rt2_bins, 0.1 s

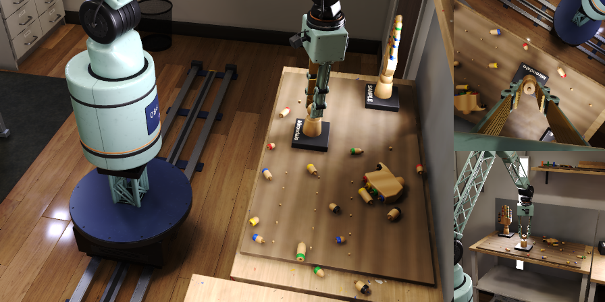R 681 -190 128, 1 0 -100, -36 93 0, 36. Base. Camera 690 -1370 917, -16 75 -64, 98 21 0

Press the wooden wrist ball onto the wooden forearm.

0 128 129 128 128 128 128 255 128 128 128
